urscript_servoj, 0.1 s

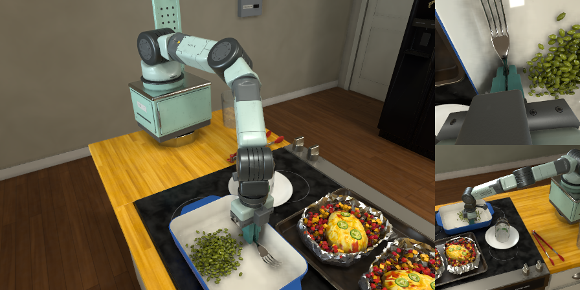R joints -8 84 -48 55 58 60 -30, 622 -153 22, 0 0 -100, -12 -99 0, 8. Camera 990 -536 611, -68 52 -52, 62 78 -2
servoj([-0.1433, 1.4682, -0.8373, 0.9682, 1.0169, 1.0548, -0.5198])
rq_move(234)

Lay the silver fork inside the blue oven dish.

rq_move(195)
